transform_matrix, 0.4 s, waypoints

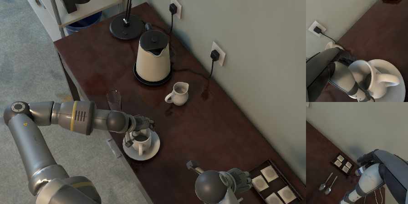R 585 -13 401, 0 0 -100, 100 0 0, 81, tips 13 -10 103, 18 89 104, 3 90 105, -11 90 102, -24 88 86. L 536 366 109, -2 0 -100, -100 0 2, 81, tips 13 11 103, 18 -89 104, 3 -90 105, -10 -91 102, -23 -85 87. Camera 232 -170 1369, 28 43 -86, 85 -53 1
right matrix: 0.000 1.000 -0.001 0.585 1.000 0.000 0.000 -0.013 0.000 -0.001 -1.000 0.401; gripper: 0.081; thumb: 0.013 -0.010 0.103; index: 0.018 0.089 0.104; middle: 0.003 0.090 0.105; ring: -0.011 0.090 0.102; little: -0.024 0.088 0.086
left matrix: 0.001 -1.000 -0.018 0.536 -1.000 -0.001 -0.004 0.366 0.004 0.018 -1.000 0.109; gripper: 0.081; thumb: 0.013 0.011 0.103; index: 0.018 -0.089 0.104; middle: 0.003 -0.090 0.105; ring: -0.010 -0.091 0.102; little: -0.023 -0.085 0.087

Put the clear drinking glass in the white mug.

right matrix: 0.000 1.000 0.000 0.585 1.000 0.000 0.000 -0.013 0.000 0.000 -1.000 0.401
left matrix: 0.000 -1.000 -0.018 0.534 -1.000 0.000 -0.004 0.401 0.004 0.018 -1.000 0.152; little: -0.024 -0.087 0.086
